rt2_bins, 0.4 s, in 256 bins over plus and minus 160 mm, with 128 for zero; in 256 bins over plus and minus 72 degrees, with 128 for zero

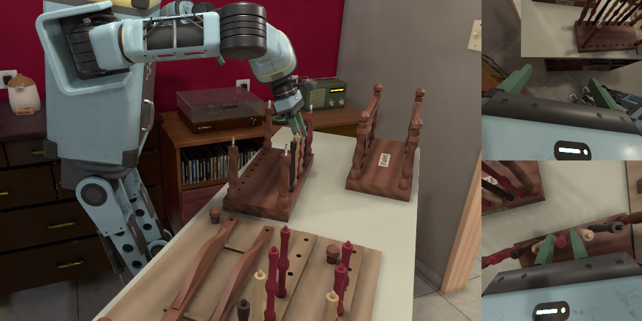R 517 -119 170, 37 -19 -91, -45 -89 0, 32. L 339 351 297, 49 -42 -76, -64 -77 0, 110. Base. Camera 265 -1178 585, 7 90 -42, 100 -7 2

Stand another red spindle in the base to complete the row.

0 126 119 156 128 128 128 182 128 128 128 128 128 128 0 128 128 128
